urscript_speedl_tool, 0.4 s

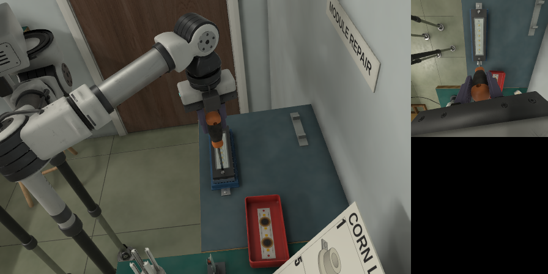R -68 540 583, 0 100 0, 97 0 25, 31. Camera 759, -11 70 71, 99 16 0

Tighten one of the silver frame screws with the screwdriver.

speedl(in_tool([0.002, 0.003, 0.001, 0.00, -0.01, -2.15]), a=5)
rq_move(204)
